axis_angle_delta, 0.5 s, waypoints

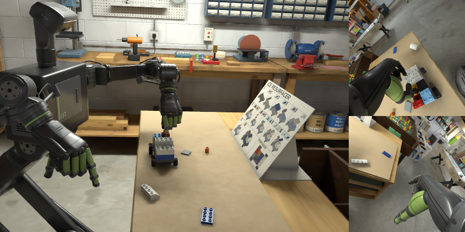R 356 -421 187, 0 0 -100, 100 0 0, 72, tips 15 -12 123, 15 105 124, 6 43 75, -10 40 66, -22 39 60. L 443 57 126, -1 3 -100, -39 92 3, 13, tips 18 -27 107, 17 -67 108, 7 -43 68, -10 -41 60, -22 -40 54. Base. Camera 710 -975 563, -21 92 -33, 97 24 5

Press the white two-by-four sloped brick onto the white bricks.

right position: -0.1 0.1 0.1; rotation: -0.71 -0.70 -0.06 0.1; gripper: 7.2; thumb: 0.0 0.0 0.0; index: 0.0 0.0 0.0; middle: 0.0 0.0 0.0; ring: 0.0 0.0 0.0; little: 0.0 0.0 0.0
left position: -4.5 18.9 5.7; rotation: -0.03 -0.02 1.00 27.0; gripper: 1.2; thumb: -0.1 -0.1 -0.1; index: 0.0 0.0 0.0; middle: 0.0 -0.1 0.6; ring: 0.0 0.0 0.6; little: 0.0 0.1 0.6
base: 0.0 0.0 0.0
